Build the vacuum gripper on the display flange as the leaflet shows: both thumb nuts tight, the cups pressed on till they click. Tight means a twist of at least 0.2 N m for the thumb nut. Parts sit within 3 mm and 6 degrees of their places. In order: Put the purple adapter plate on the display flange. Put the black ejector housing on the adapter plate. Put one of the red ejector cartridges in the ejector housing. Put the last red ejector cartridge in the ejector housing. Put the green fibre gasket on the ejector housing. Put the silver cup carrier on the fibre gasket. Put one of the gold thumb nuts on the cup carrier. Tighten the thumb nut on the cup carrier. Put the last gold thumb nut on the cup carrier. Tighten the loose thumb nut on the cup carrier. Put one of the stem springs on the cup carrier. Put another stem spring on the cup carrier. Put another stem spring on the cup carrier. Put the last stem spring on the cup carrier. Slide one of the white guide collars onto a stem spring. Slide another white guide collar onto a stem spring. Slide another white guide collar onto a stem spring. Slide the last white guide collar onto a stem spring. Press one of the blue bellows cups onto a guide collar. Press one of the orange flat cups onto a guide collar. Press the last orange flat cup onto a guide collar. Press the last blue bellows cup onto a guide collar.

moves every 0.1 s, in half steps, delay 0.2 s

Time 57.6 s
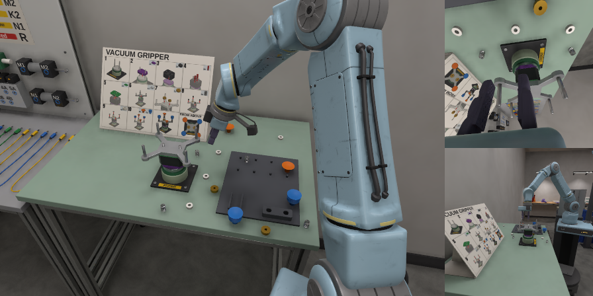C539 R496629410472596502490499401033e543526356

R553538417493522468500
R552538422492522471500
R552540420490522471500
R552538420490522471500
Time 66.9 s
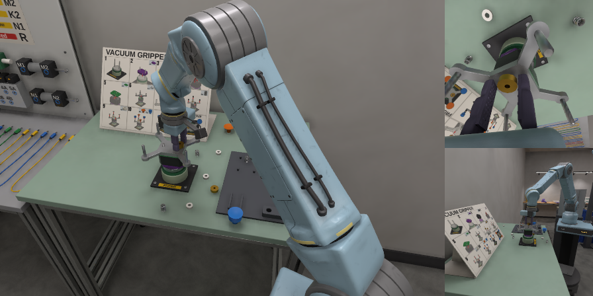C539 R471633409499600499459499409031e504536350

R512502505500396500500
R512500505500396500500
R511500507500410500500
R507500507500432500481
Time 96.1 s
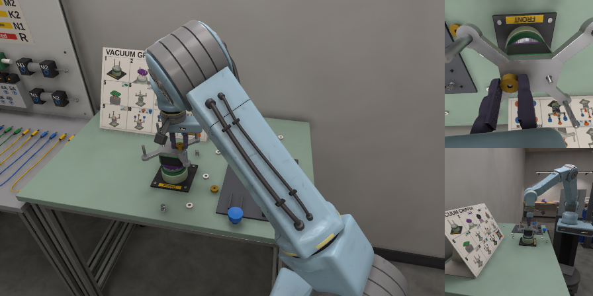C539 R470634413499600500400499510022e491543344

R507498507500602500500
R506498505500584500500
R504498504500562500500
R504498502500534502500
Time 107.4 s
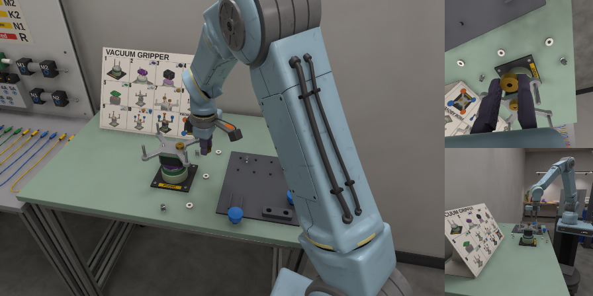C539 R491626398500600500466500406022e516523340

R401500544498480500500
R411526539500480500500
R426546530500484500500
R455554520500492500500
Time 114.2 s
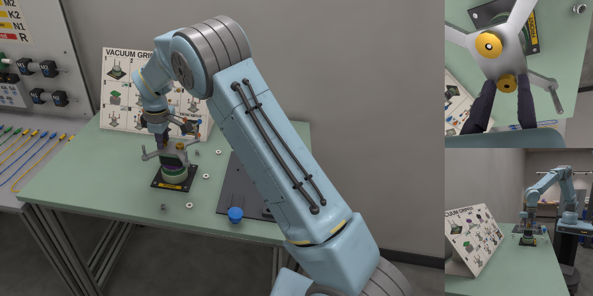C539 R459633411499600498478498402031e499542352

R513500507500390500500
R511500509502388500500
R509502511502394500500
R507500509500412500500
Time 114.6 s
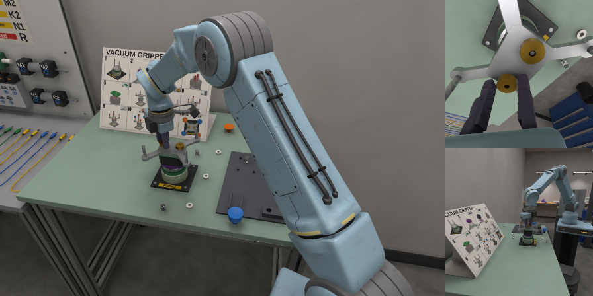C539 R462633412500600498559499419031e507540357

R505500508498436500481
R498500504500466500500
R494502504
R496502500
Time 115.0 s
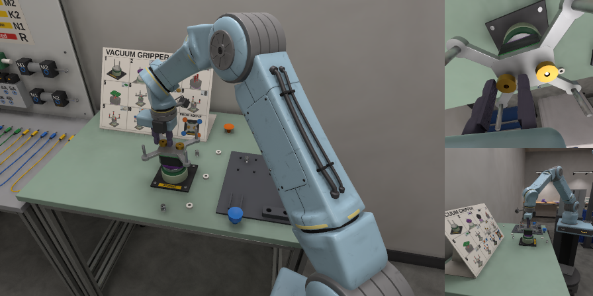C539 R464633414500600499597500475027e512541362

hold
hold
R500502498500524500500
R500500496498550500500
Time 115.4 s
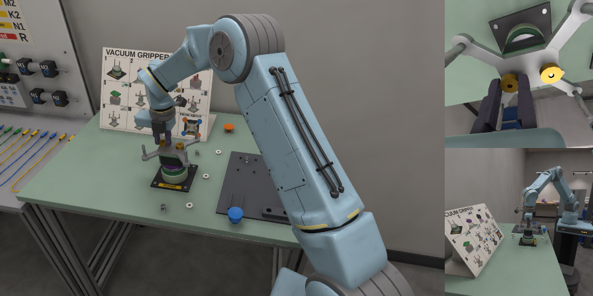C539 R463633414500600500597500477022e512542362

R498500494498578500500
R495500492500602500500e466498473
R491500493500610500500
R490500495500614500500
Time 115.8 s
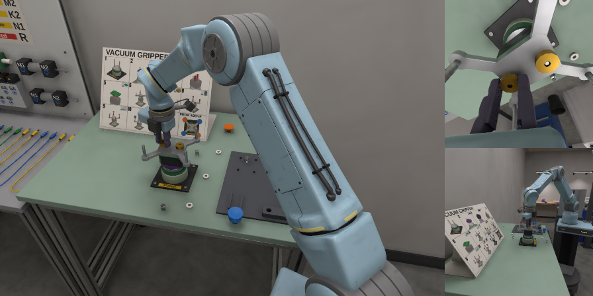C539 R462633413500600499578499438022e510541360

R490500497500610500500
R488500499500612500500
R488500503498612500500
R490500505498612502500
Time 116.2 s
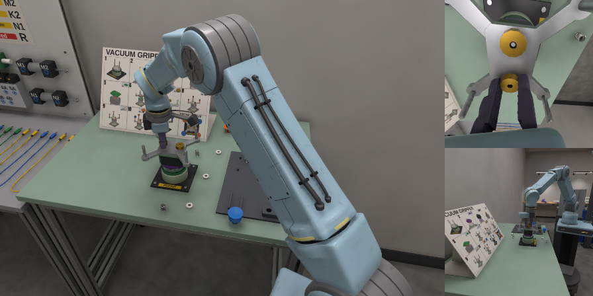C539 R460633412500600499505499400022e502542354

R491500507500612502500
R491500509500612500500
R493500511500612500500
R495500510500610500500e462520481
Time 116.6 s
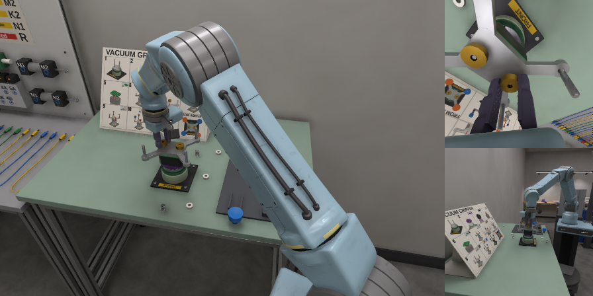C539 R458633413499600499428498431022e495544350

R497498512500610502500e462522483
R499498512500612502500e467524485
R503498512500612502500e469526486
R505498510500610502500
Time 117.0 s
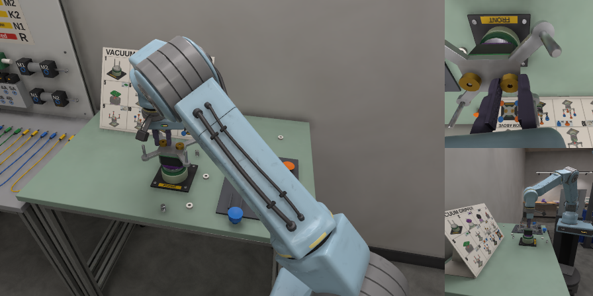C539 R457633415499600499400499497022e487548346

R507498509500612502500
R509498507500612502500
R510498505500612502500
R510498503500610500500
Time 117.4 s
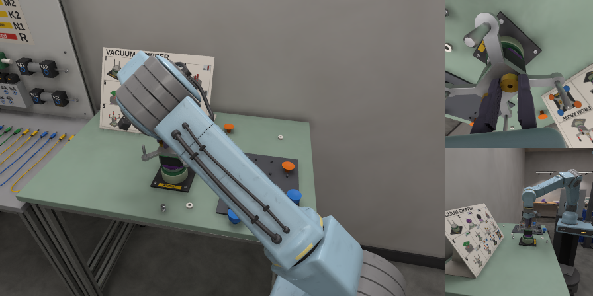C539 R458633417499600500440499580022e480554343

R510498501500612500500
R510498497500612502500e466536483
R510498495500612502500
R509498493500610500500
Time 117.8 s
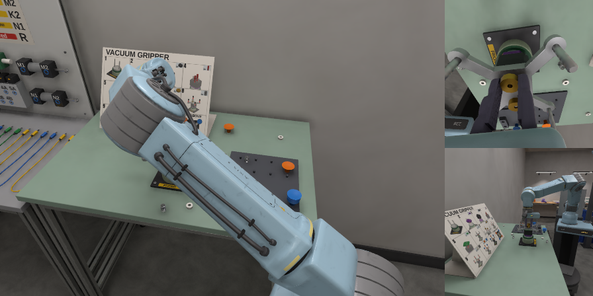C539 R461633418500600500519500598022e474560340

R505498494500590500500
R504498494500564500500
R502498496500534500500
hold
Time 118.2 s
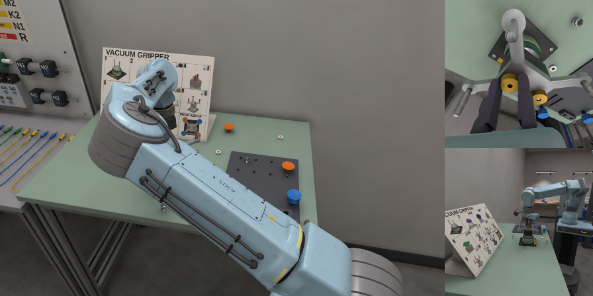C539 R462633417501600500576500565022e468568337

hold
R502498500500498500514
R504498502500494500509
R504498504500476500500
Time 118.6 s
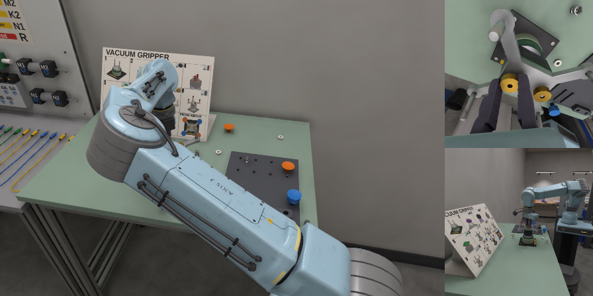C539 R463633417501600500585499552022e467569336

R498500506500452500500
R493502509500422500500
R491500509500400500500
R489500507500392500500
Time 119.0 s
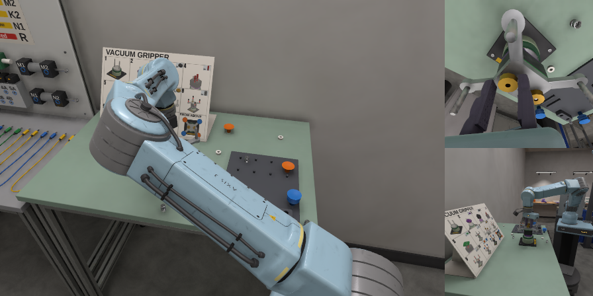C539 R462633418500600500568500573031e469567337

R486500503500386500500e525472516
R486500501500388500500
R486498499500388500500
R488498495502390500500
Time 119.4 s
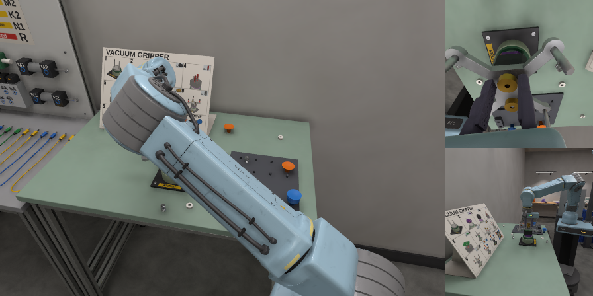C539 R460633419499600500493500600031e475560341

R487500491502390498500
R489500489500390498500
R493500489500386500500
R499500486500388500500
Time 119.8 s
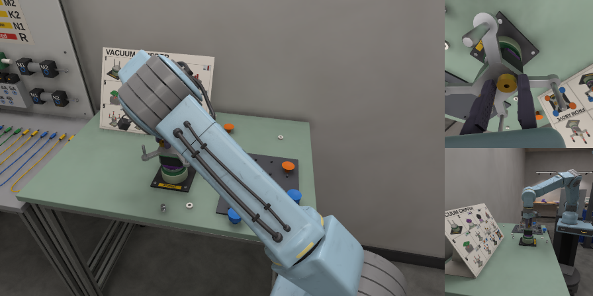C539 R457633417499600500421499561031e481554344

R499500484500390498500
R501500486500390498500
R505500488500392500500e527480510
R507500487500390500500
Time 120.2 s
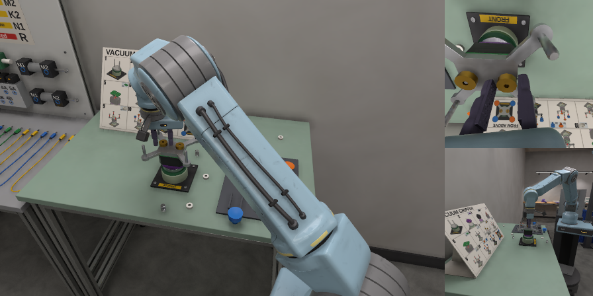C539 R456633414499600499402499481031e488548347

R509500489500388500500
R513500491500388500500
R516500495500388500500
R514500497502390500500
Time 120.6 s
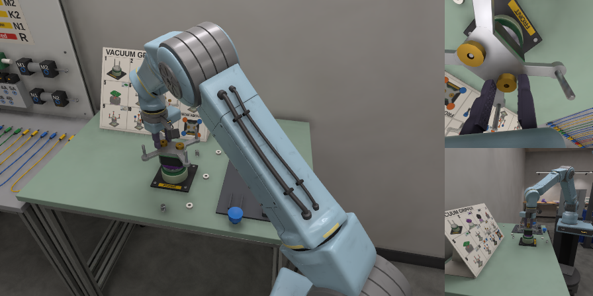C539 R458633412499600498449498414031e494544350

R514500501500388500500
R514500503500386500500
R515502507500390500500
R513500509500388500500
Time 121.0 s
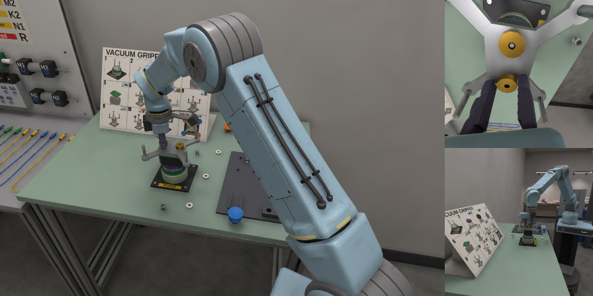C539 R461633411500600498530498405031e503541355

R509500511500394500500
R505500510500412500500
R503500508500436500481
R498500504500468500500
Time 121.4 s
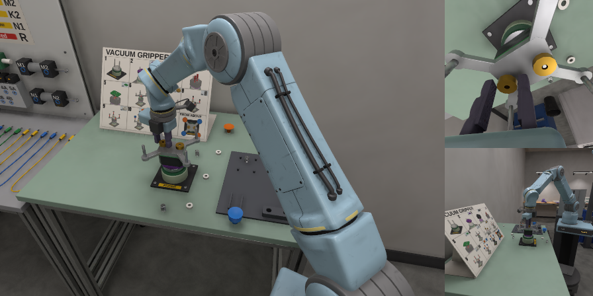C539 R463633413501600499590499457031e510541360

R494502502500488500500
hold
hold
hold
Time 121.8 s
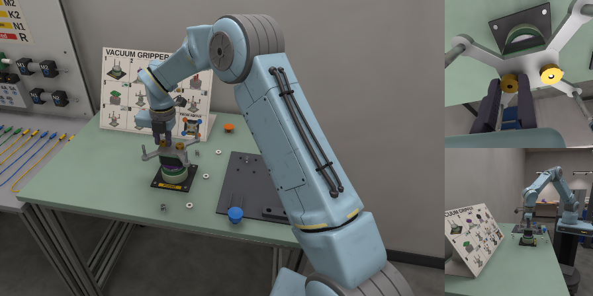C539 R463633414500600499597499478023e512542363

hold
R500500496500526500500
R500500494500552500500
R497500492498580500500e474496478
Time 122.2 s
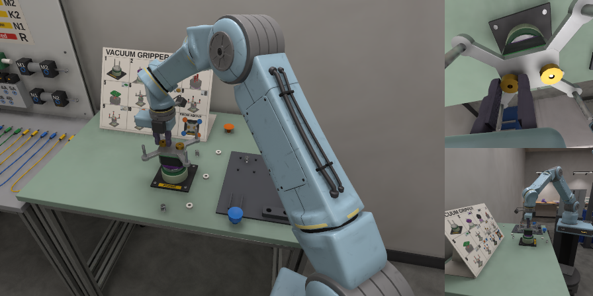C539 R463633414500600500597499476022e512542363

R493500493498602500500
R491500493500612500500
R490500495500612500500
R490500497500612500500
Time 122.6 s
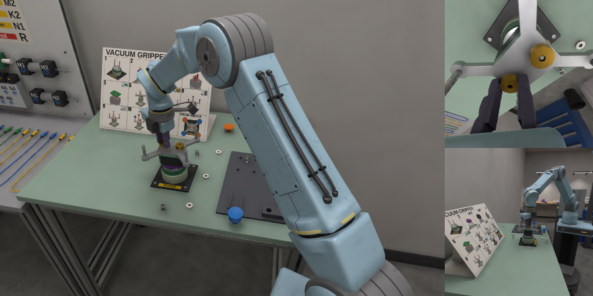C539 R462633413500600499563499422022e507541359

R488500499500612500500
R488500501500612500500
R488500505500610500500
R489500507500610500500
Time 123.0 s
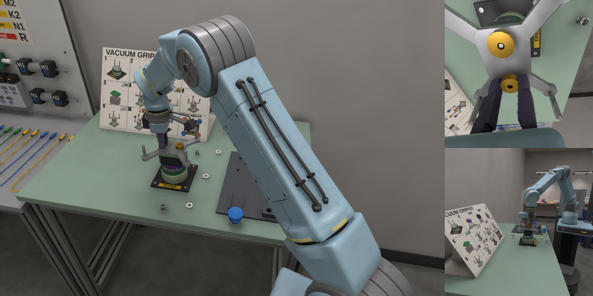C539 R460633412499600499483498402022e500542354

R491500509500612500500
R493498511500614502500
R495498512500612502500e462522481
R497498512500612502500
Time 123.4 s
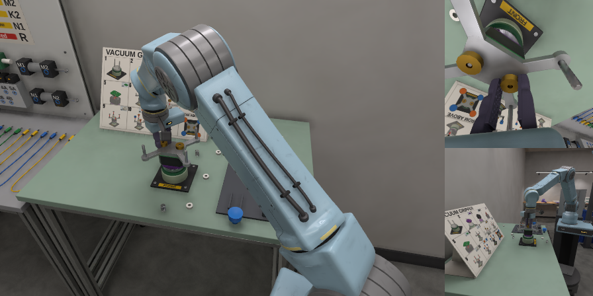C539 R458633413499600499415499447022e493545349

R499498512500608502500
R503498512500610502500
R505498512500614502500
R507498509500610500500
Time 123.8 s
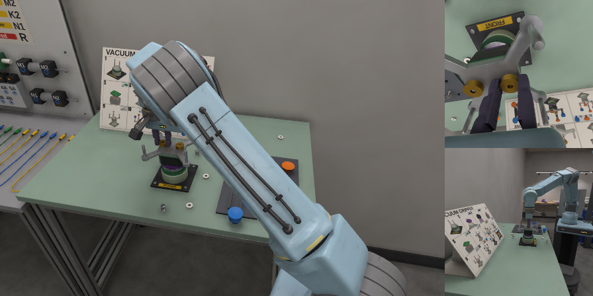C539 R457633415499600500402499517022e485549345

R509498509500610500500
R510498505500612502500
R512498503500610502500e468532482
R512498501500614500500
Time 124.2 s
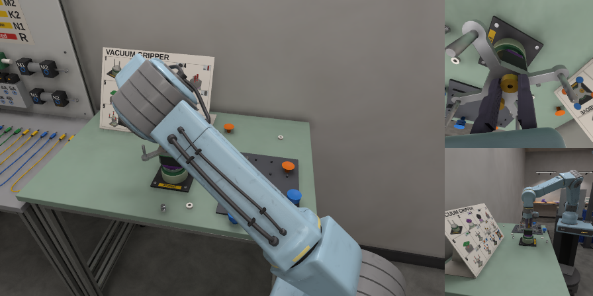C539 R459633417499600500457500590022e479555343

R512498497500612500500
R512498495500612500500
R509498493500608500500
R507498491500590500500
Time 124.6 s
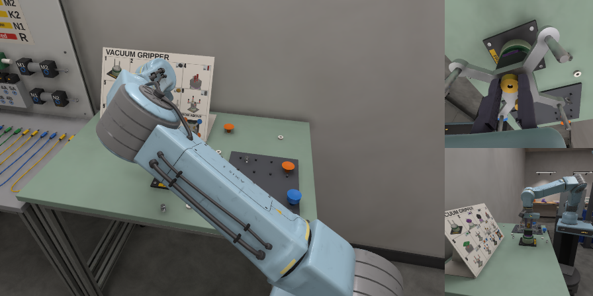C539 R461634418500600500539500592022e472562339

R503498492500564500500
R502498494500534500500
hold
hold
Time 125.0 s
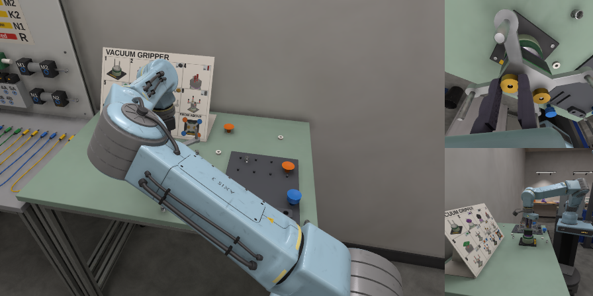C539 R463634417501600500584499554022e468569336

R502498500500498500514
R506498502500494500509
R504498504500476500500
R498502506500452500500
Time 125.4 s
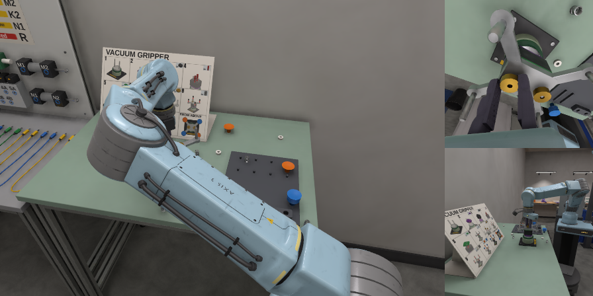C539 R463633417501600500585499553029e468569336

R493502507500422500500e517478513
R491500507500400500500e521472516
R489500507500392500500
R486500505500388498500
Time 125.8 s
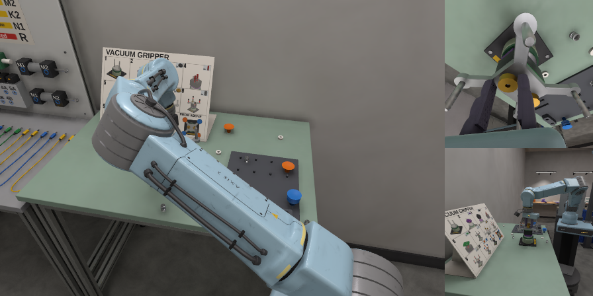C539 R462633418500600500561500579031e470566338

R486500501500388498500
R486498497500390500500
R487498493500390500500
R489500491500390500500
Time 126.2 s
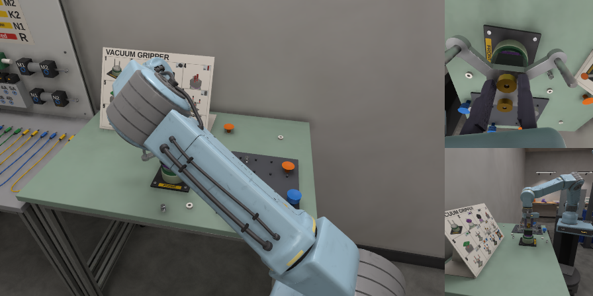C539 R459634419500600500481500598031e476559342

R489500491500390500500
R493500489500390500500e525478508
R497500486502388500500
R499500484502390500500
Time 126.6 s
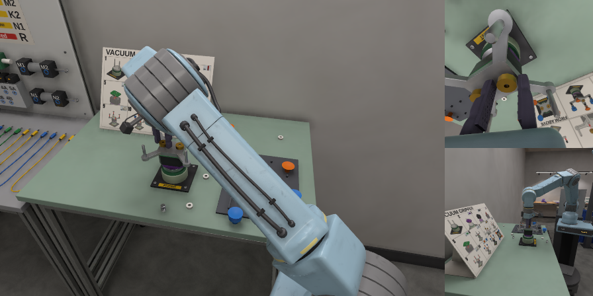C539 R457633417499600500415499552031e483552345

R501500486500388498500
R505500488500388498500
R507500489500390500500
R511498489500388500500
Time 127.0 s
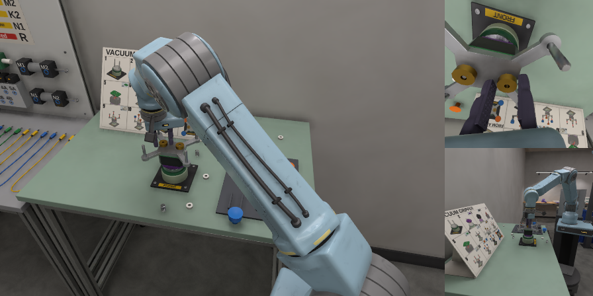C539 R457633414499600499408499461031e489547348

R513500491500388500500
R513500493500388500500
R514500497502386500500
R514500501502390500500
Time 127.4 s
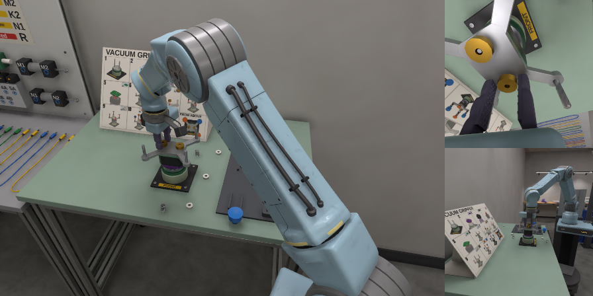C539 R459633411499600498468498405031e497543351

R514502505500388500500
R515502507500390500500e528498522
R513500509500388500500
R509500509500390500500
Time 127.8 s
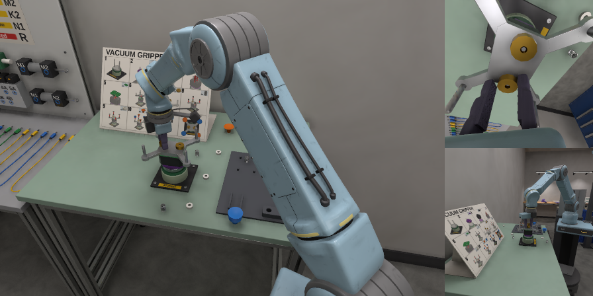C539 R462633412500600499549499413031e505541356

R507500511500412500500
R503500508500436500481
R496500504500466500500
R494502502
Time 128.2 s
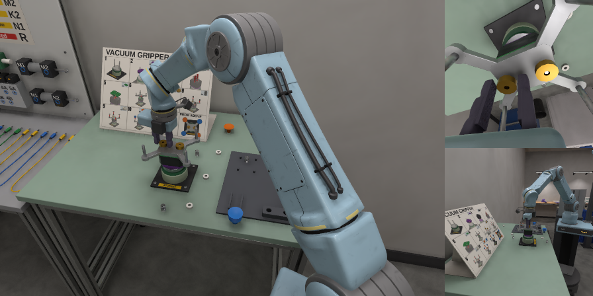C539 R464633414500600499595499468031e511541361

hold
R500502500
hold
hold
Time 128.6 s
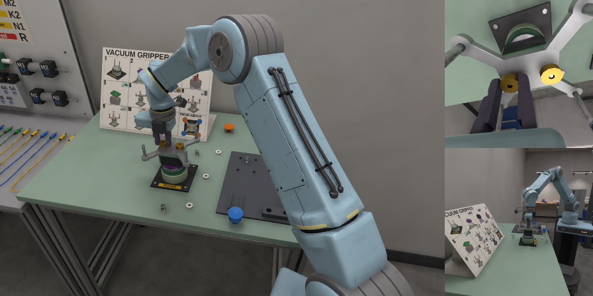C539 R463633414500600499597500478022e512542362

R500502498500524500500
R500502496500552500500
R497500492500580500500
R495500492500600500500
R491500493500610500500
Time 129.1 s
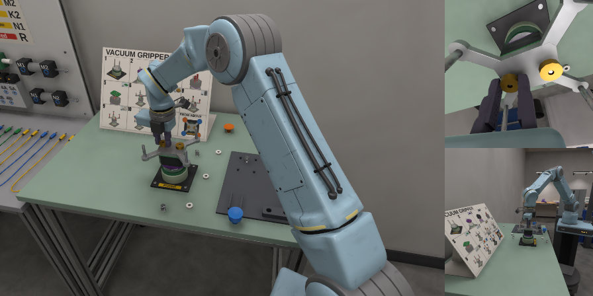C539 R463633414500600499594500465022e510542361

R492500495498610500500
R490500497498614500500
R488500499500614500500
R488500501500610500500
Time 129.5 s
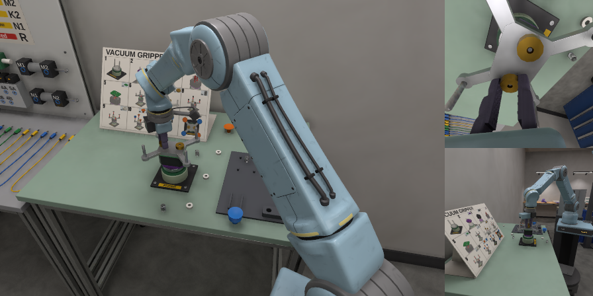C539 R461633412500600499536499407022e504541356

R490500505498612500500e460514477
R491500507498610500500
R491500509500612500500
R493500511500610500500
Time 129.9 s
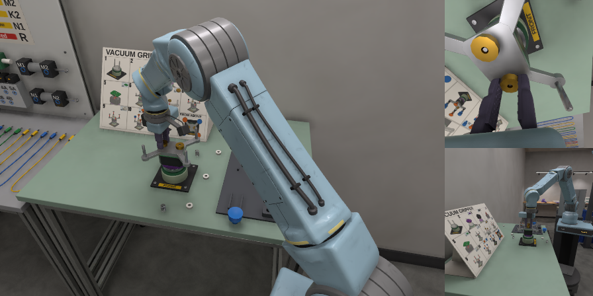C539 R459633412499600499454498411022e496543351

R495500510500612500500
R497498512500610500500
R501498512500612502500
R503498512500610502500
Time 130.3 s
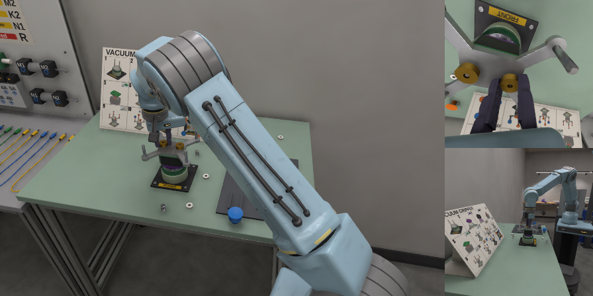C539 R457633414499600499403499476022e489547347

R505498510500610502500
R507498509500610502500
R509498507500610502500e467532485
R508498505500612500500
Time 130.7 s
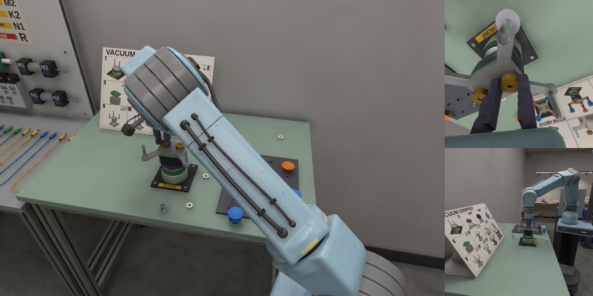C539 R458634416499600500418499557022e482552344

R510498503500612500500
R510498501500612500500
R512498497500610502500
R510498495500612502500
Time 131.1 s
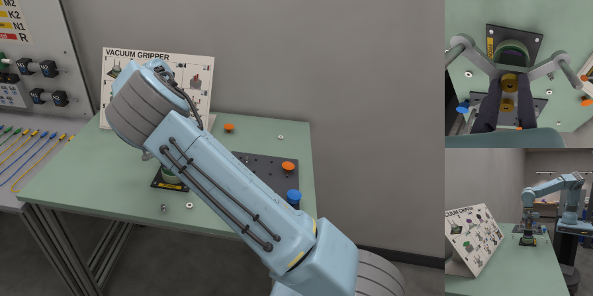C539 R460634418500600500489500599022e475559341

R509498493500610500500
R505498494500588500500
R504498494500564500500
R502498496500532500500
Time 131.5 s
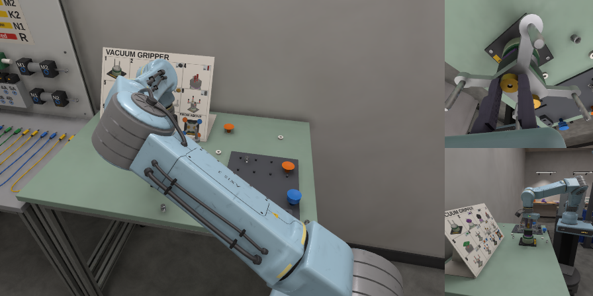C539 R462634417500600500566500576022e470566338

R500498496500510500500
hold
hold
R502498500500498500514
